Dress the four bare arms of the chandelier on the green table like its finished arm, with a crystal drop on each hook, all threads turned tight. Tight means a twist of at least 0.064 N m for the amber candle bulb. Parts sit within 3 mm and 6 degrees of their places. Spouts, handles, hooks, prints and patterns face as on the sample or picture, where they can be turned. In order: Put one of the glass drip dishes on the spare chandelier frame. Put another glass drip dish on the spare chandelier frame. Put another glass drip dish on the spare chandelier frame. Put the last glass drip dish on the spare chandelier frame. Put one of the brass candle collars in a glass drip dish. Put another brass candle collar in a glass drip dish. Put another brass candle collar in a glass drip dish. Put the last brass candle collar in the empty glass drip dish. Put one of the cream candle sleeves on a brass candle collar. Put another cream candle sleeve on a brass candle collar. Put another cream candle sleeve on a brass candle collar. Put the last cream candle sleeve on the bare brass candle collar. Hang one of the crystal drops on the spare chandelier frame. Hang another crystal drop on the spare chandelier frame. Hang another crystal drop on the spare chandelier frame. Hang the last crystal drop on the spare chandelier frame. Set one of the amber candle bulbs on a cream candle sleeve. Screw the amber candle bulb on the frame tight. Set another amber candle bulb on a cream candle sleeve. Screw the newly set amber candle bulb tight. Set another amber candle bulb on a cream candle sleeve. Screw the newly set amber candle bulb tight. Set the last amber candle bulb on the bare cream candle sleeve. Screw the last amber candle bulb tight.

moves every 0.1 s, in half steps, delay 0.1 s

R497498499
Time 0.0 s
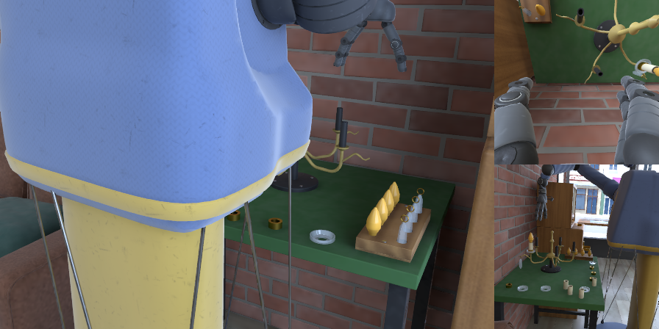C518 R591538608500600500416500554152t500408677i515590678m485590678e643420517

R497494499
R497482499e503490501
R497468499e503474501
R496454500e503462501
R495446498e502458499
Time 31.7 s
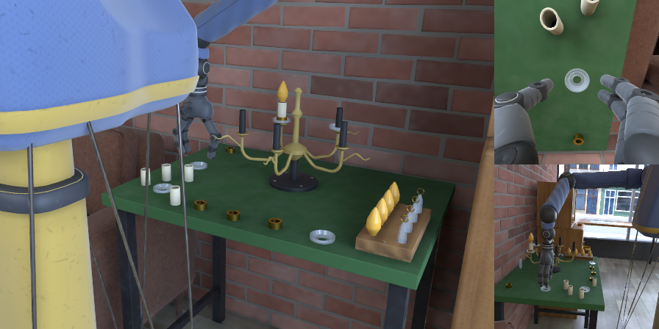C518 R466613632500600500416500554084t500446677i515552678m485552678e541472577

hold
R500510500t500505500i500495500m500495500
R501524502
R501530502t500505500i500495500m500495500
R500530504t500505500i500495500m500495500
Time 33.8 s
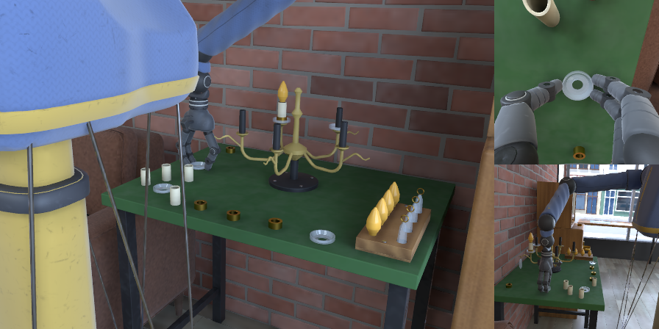C518 R467623634500600500416500554050t500463676i515536678m485536678e540480577

R499472498
R504444495
R512424489
R522406485
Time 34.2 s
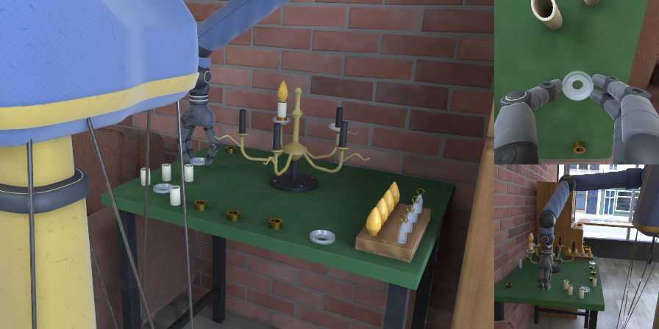C518 R468618633500600500416500554050t500464676i515536678m485536678e541475577

R529398482e540428486
R531394478e545420482
R533392477
R536394478
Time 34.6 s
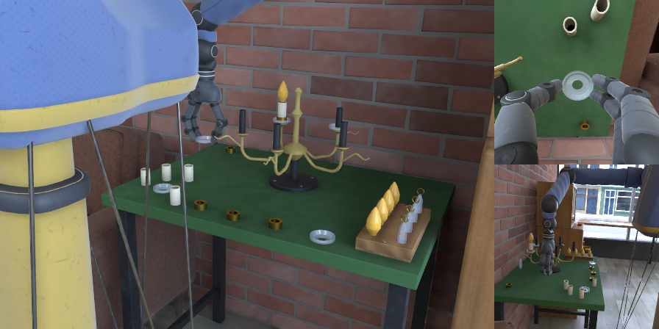C518 R473598629500600501416499554050t500464676i515536678m485536678e550460573

R535398476
R540400473e545432465
R545402470e545430461
R554410465e550436454
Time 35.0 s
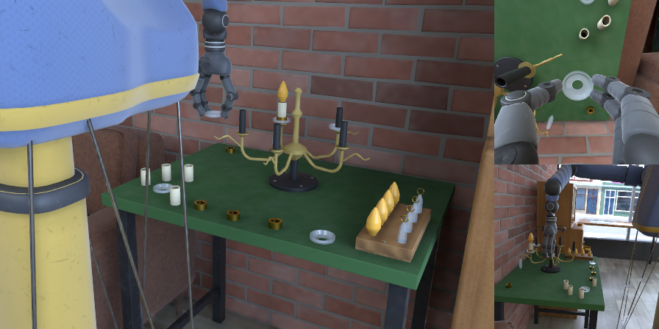C518 R482576624500600501416499554050t500464676i515536678m485536678e561445566

R560424459e555448446
R566446458e556464445
R567472455e556480445
R557494463
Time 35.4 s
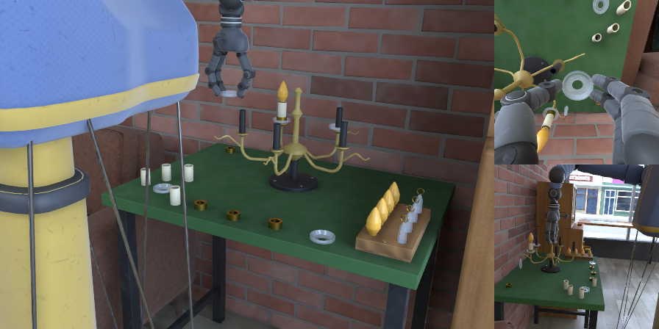C518 R494560616500600501416499554050t500464676i515536678m485536678e573432554

R542510472
R519516485499500498500
R503516494
R496510500499500498500
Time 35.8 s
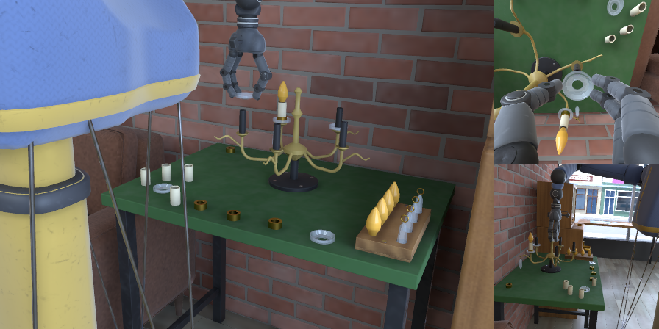C518 R504561610500600500416500554050t500464676i515536678m485536678e581433547

R496502500
hold
hold
R495502491
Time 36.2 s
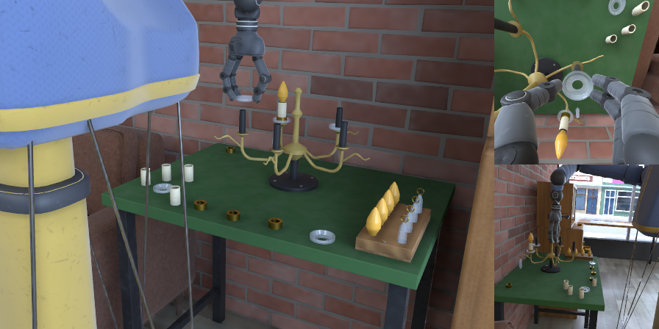C518 R504563610500600500416500554050t500464676i515536678m485536678e580434548

R489510485
R489518485
R490522487
R493522492
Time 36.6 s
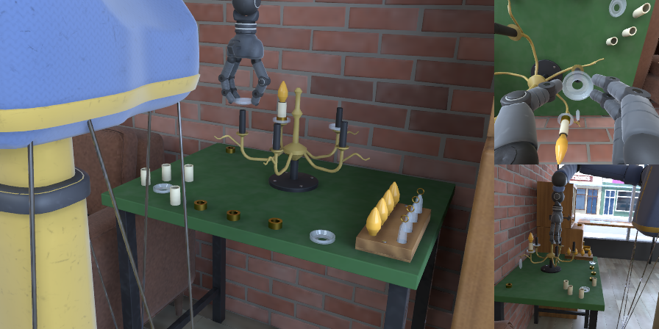C518 R503565608500600500416500554050t500464676i515536678m485536678e581435548

R495522496
R497528499e498518505
R497536499
R496544500
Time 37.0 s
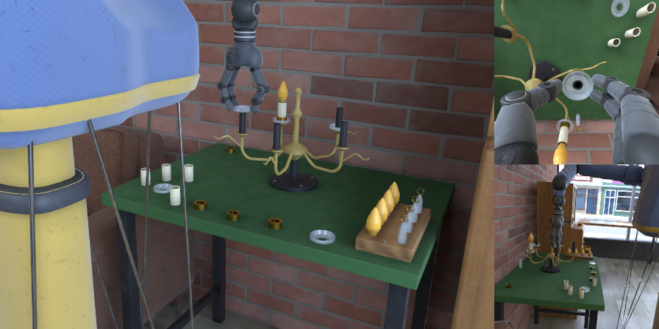C518 R503571607500600500416500554050t500464676i515536678m485536678e580439549

R497552499
R499550498
R497540499
R497526499e499518503
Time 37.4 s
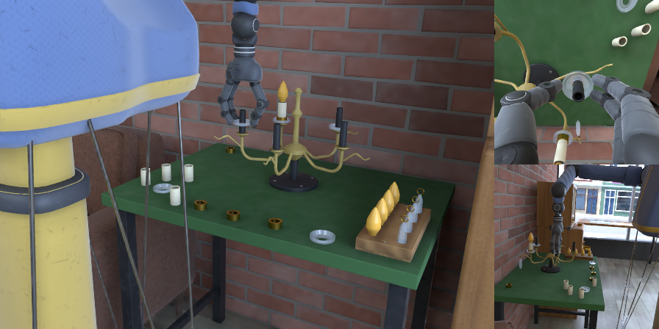C518 R503582607500600499416500554050t500464676i515536678m485536678e580447551

R496514498
hold
hold
hold
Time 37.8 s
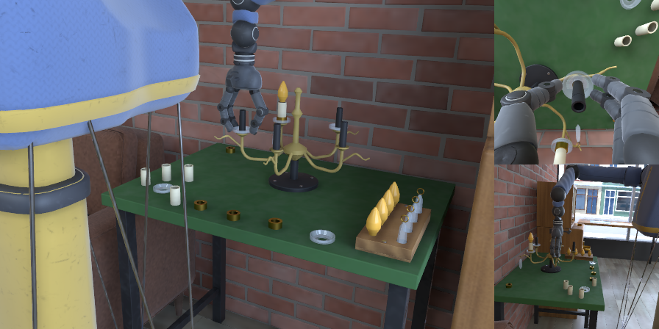C518 R502586607500600500416500554050t500464676i515536678m485536678e579449552

Rt500504499i500497499m500497499
R497494499t500499500i500499500m500499500
R497484499t500498500i500502500m500502500
R497470499t500497500i500503500m500503500
R497446499t500497500i500504500m500504500
R498424501t500492500i500508500m500508500e507450487
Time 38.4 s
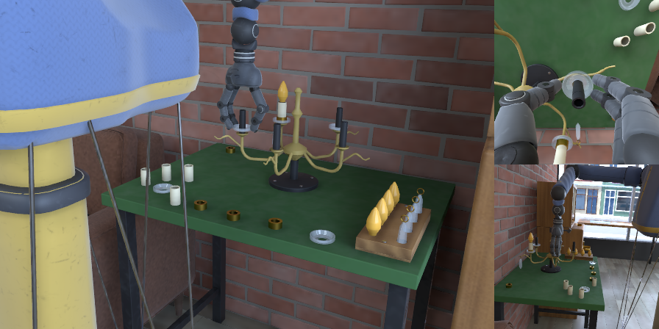C518 R502583607500600500416500554054t500461677i515538678m485538678e580447551

R498418501t500486500i500514500m500514500e506442485
R495428498m500512500
R483454494500496500500t500492500
R470482487500490500500
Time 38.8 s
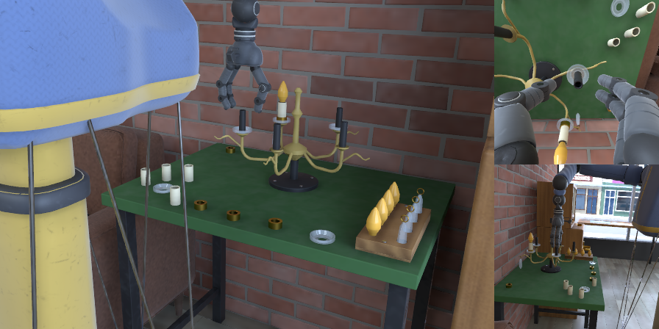C518 R502568607500600500416500554078t500449677i515550678m485550678e581436548

R451516479499484498500m500501500
R436538472499480498500
R421554466498474501500e462538542
R418560464500470500500
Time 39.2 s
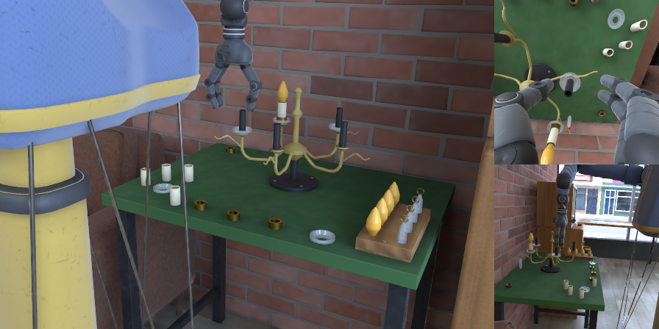C518 R493569603501600500410501544084t500446677i515552678m485552678e576438553

R417562462500470500500
R416566460500470500500
R418566461501470502500e448552543
R417566462501470502500
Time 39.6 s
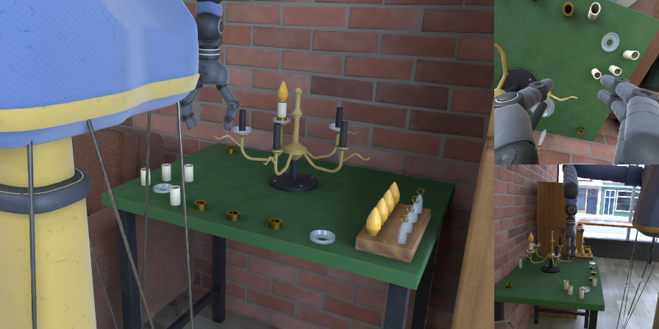C518 R476583595501600500403501524084t500446677i515552678m485552678e565447563

R418564464500470500500
R419568463500470500500
R423564465501470502500
R431562468501470502500e441550529
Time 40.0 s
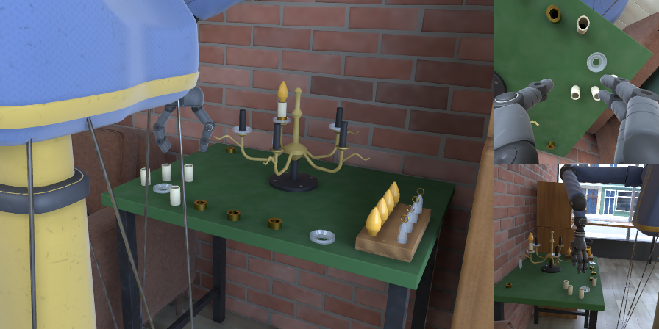C518 R460598587501600500400501502084t500446677i515552678m485552678e551459573

R447552475500474500500e451540523
R462544482500478500500e462538514
R478532489501486502500e482526505
R490522494501492502500e496518500
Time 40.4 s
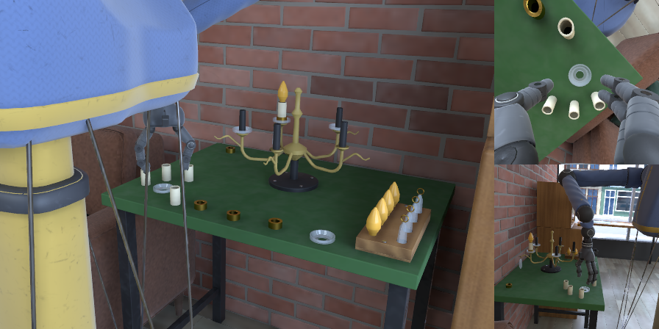C518 R448610582501600500402500482084t500446677i515552678m485552678e540468578

R497510499
R500502500500498500500
hold
hold
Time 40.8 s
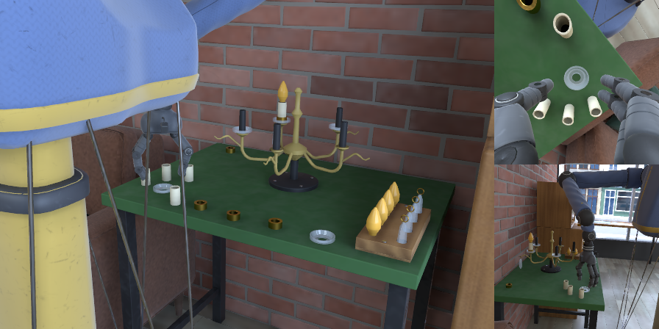C518 R447613582500600500402500478084t500446677i515552678m485552678e539471578

R497510499t500504500i500496500m500496500
R497522499t500505500i500495500m500495500
R499530498t500505500m500495500
R499530498t500505500i500495500m500495500
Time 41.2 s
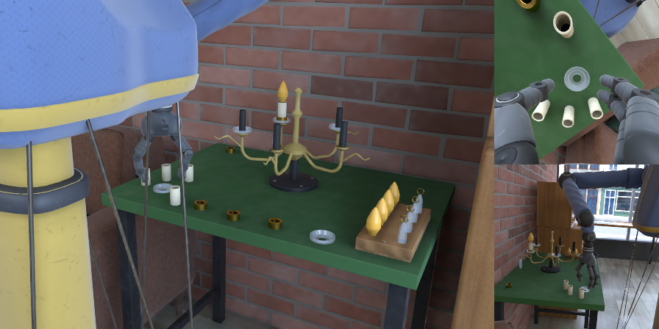C518 R447616582500600500402500478078t500449677i515550678m485550678e538473578

R499528498t500505500i500495500m500495500
R499526498t500505500i500495500m500495500
R499520498t500505500i500495500m500495500
R499512498t500505500i500495500m500495500
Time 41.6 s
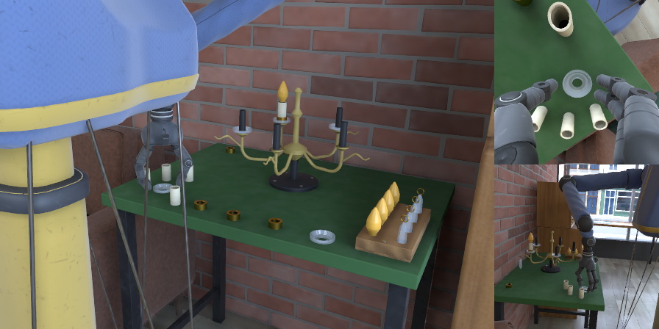C518 R447622581500600500402500478067t500455677i515544678m485544678e538478578

Rt500505500i500495500m500495500
Rt500505500i500495500m500495500
Rt500505500i500495500m500495500
Rt500505500i500495500m500495500
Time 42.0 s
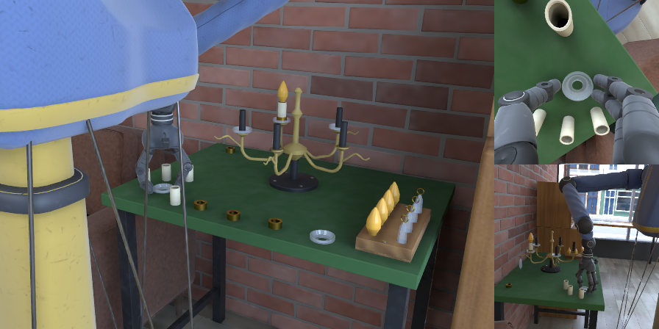C518 R448624581500600500402500478056t500460677i515539678m485539678e538479578

Rt500505500i500494500m500495500
Rt500500499i500494500m500500499
Ri500499500
Rt500504499i500498499m500497499
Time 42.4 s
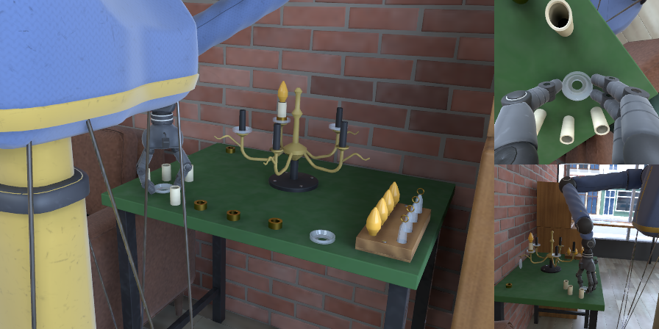C518 R448624581500600500402500478050t500463677i515534679m485537678e538479578

Rt500509499i500497499m500495500
Rt500511498i500494498m500493499
R497496499t500509498m500493499
R497486499m500492499
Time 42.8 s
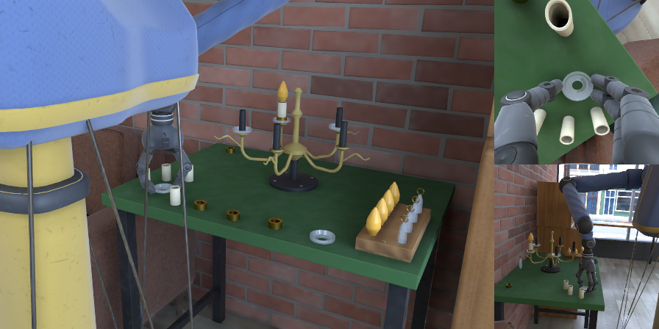C518 R448624581500600500402500478049t500464676i515534678m485537678e538479578

R498472501e499476503
R503448501
R511426499
R536418498
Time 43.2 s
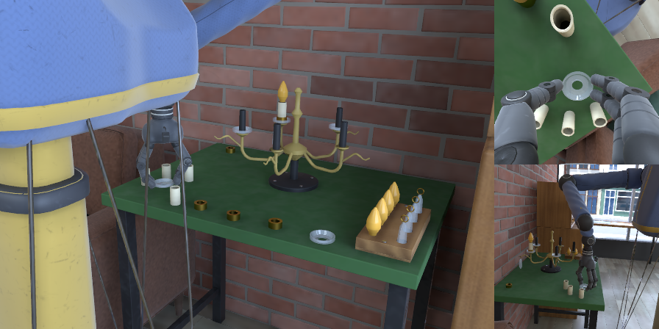C518 R448618582500600500402500478049t500464676i515534678m485536678e539474578

R559420499e561424474
R580426499e576424464
R589430498
R592434496
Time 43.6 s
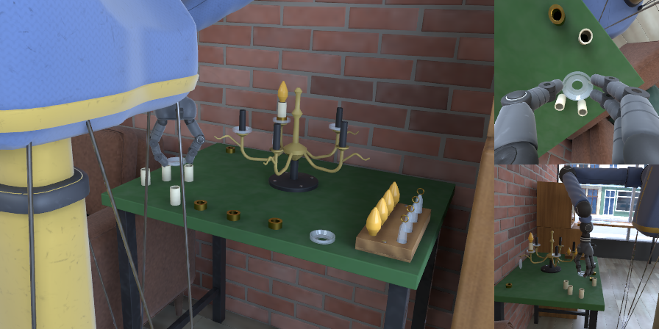C518 R459601581500600501402500478049t500464676i515534678m485536678e551459573

R593440498
R591442499e579440437
R593444498e573442434
R596446499e576444427
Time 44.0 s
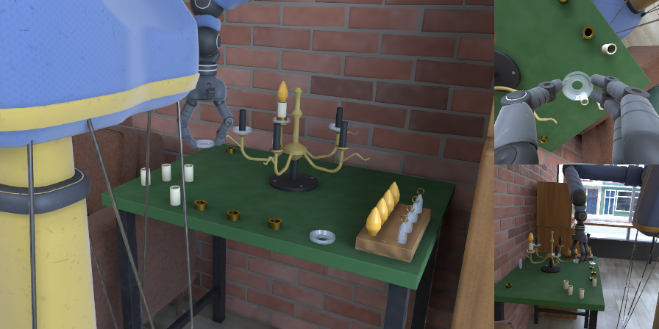C518 R479588581499600500402500478049t500464676i515534678m485536678e569446560

R598448498e575450421
R598450499e568454420
R598454499e564460418
R600454498e560464415
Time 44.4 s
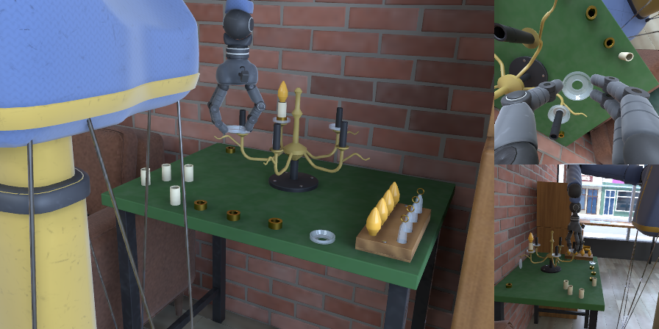C518 R501578580500600500402500478049t500464676i515534678m485536678e584435544

R602458497e558468412
R603460499e552470413
R603464499e549474415
R605468498e543480418
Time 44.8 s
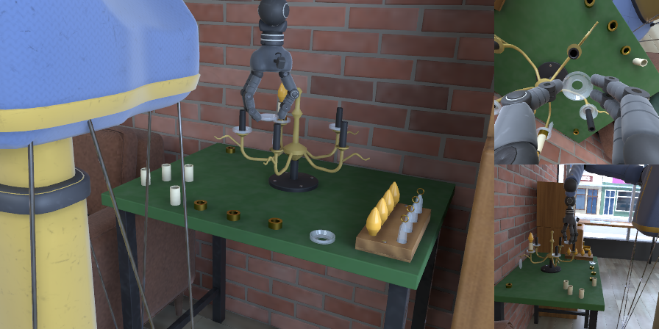C518 R523569580499600500402499478049t500464676i515534678m485536678e597427525

R605472498e540484420
R606474497e535488423
R605474498e530488428
R600478498e534512430
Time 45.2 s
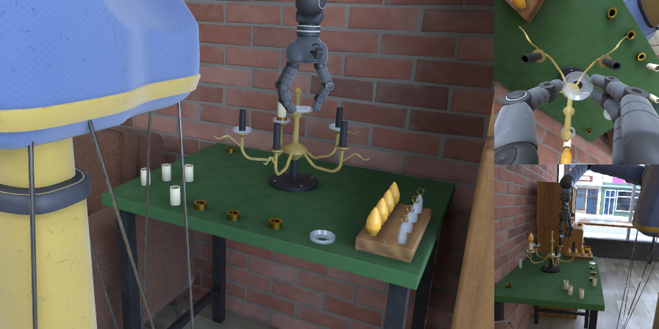C518 R546563580499600500402499478049t500464676i515534678m485536678e605422508

R591484499e536532434
R575492499e525528451
R555502499
R527510499
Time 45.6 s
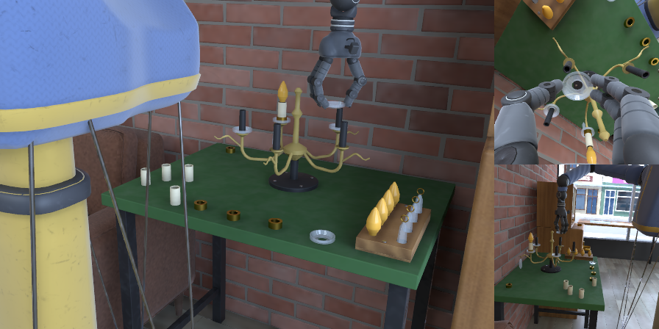C518 R566560580499600500402499478049t500464676i515534678m485536678e612426495

R507512501
R497508499501500497500
hold
hold
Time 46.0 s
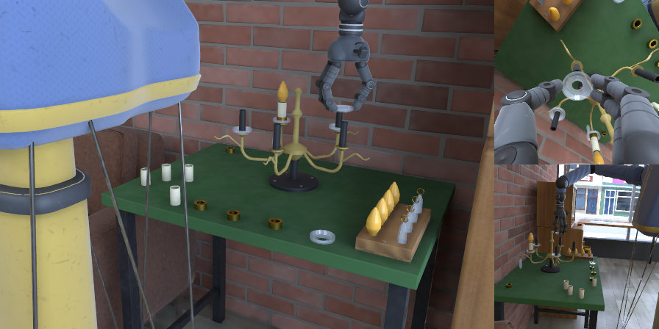C518 R570563580500600500402500478049t500464676i515534678m485536678e613427494

hold
hold
hold
R495496503
hold
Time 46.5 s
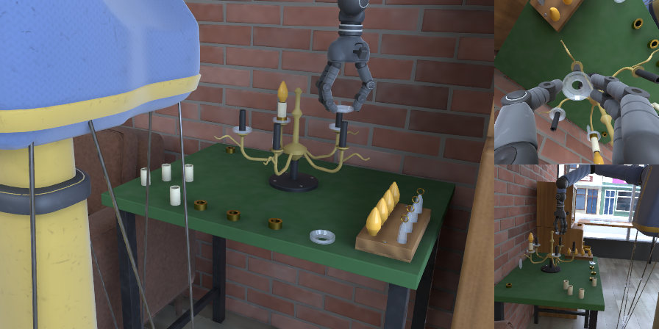C518 R570563579500600500402500478049t500464676i515534678m485536678e613427493

R496496500
Rt500508499m500492498
hold
R498498497
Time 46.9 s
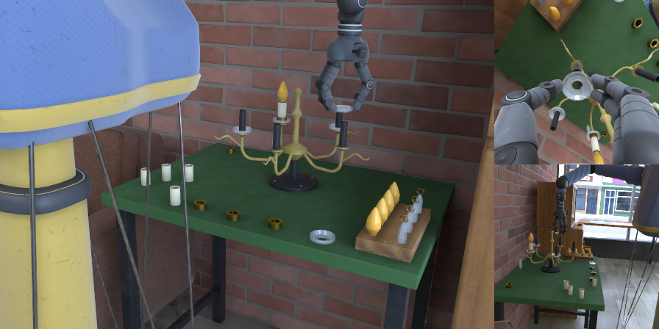C518 R570563580500600500402500478049t500464676i515534678m485536678e613427494

R501502493
R502506487503500501500
R503514480504500502500
R503520477505500504500
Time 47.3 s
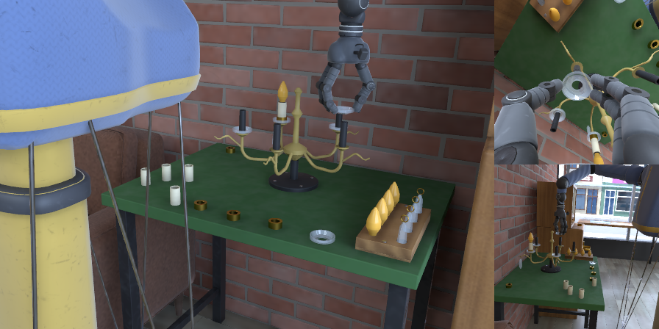C518 R570564579500600501402500478049t500464677i515533678m485536678e613428492

R503520485i500495500
R500518496
R496518500
R496520500
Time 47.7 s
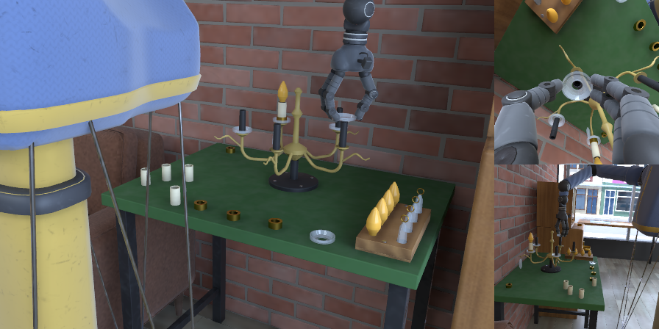C518 R571568576498600503402499478049t500464677i515534678m485536678e615432488

R497528499
R497540499e506540503
R497546499e508558502
R497546499e507554501
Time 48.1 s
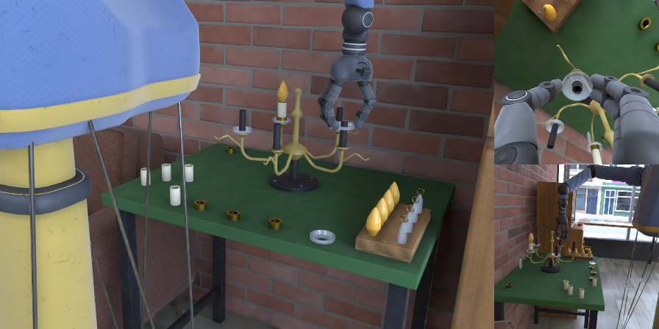C518 R571575576498600502402499478049t500464677i515534678m485536678e616437489

R497540499
R497530499
R495518498
R496510498
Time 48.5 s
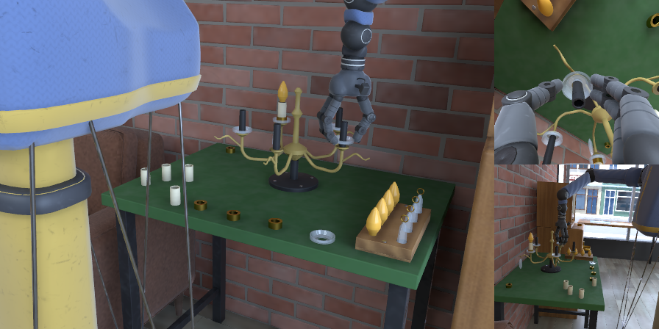C518 R571584576498600502402499478049t500464677i515534678m485536678e617445490

R497502499
hold
hold
Rt500504499i500498499m500496499
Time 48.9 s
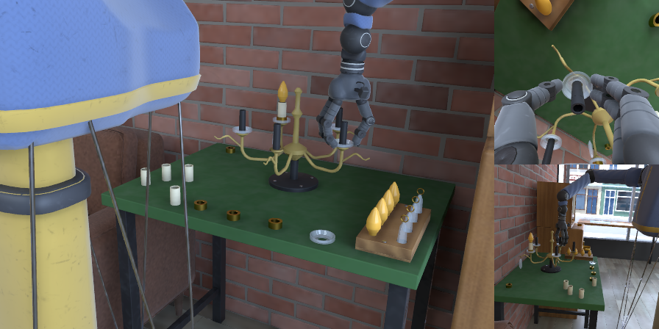C518 R571586576498600503402499478049t500464677i515534678m485536678e617446491

R497494499t500499500i500499500m500499500
R497484499t500498500i500502500m500501500
R497470499t500497500i500503500m500503500
R497446499t500497500i500504500m500504500
R497424499t500493500i500509500m500508500e501458481
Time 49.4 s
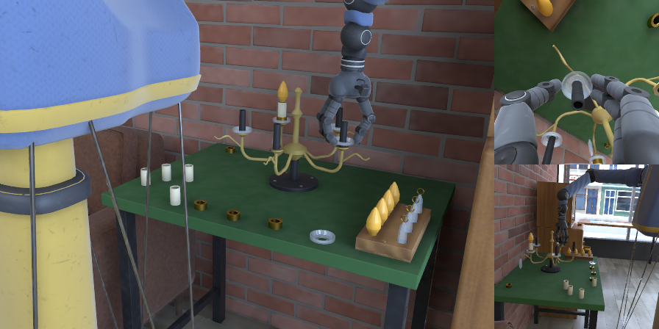C518 R571583576498600503402499478053t500461677i515535678m485537678e617445490

R497418499t500486500i500516500m500515500
R496426498m500512500
R493454488
R490480474
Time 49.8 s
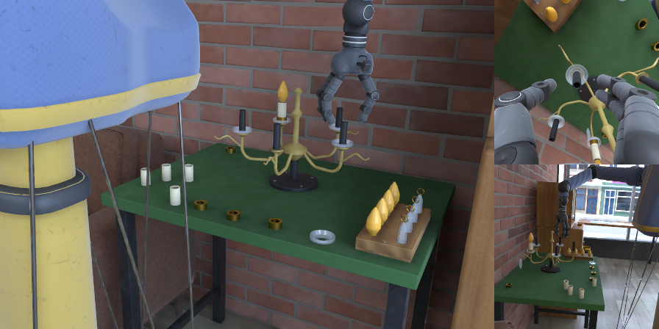C518 R571568575498600503402499478078t500449677i515549679m485550678e617436486

R482508453497498499500
R478528437499496498500e511518466
R473544423499496498500e512526464
R469552417500496500500e514532455
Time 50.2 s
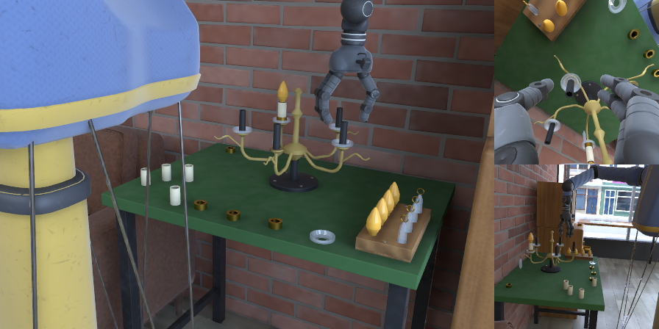C518 R568569566499600502403499477083t500447677i515552678m485552678e618437480

R468556415498496501500
R470556414497496499500
R471556416499496498500
R471556416500496500500e508544457
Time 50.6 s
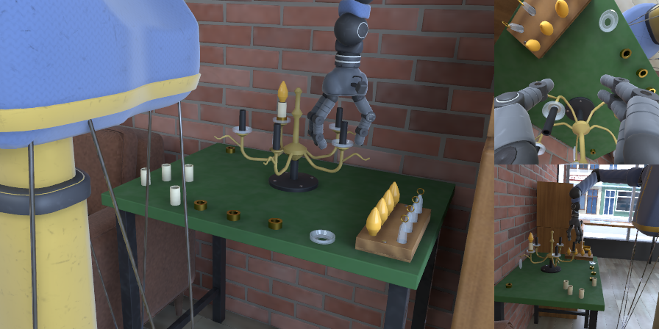C518 R563581549499600502403500474083t500447677i515552678m485552678e621444472

R471556416498494501500e508542457
R471556416e506542462
R470558418499496498500
R471558420499496498500
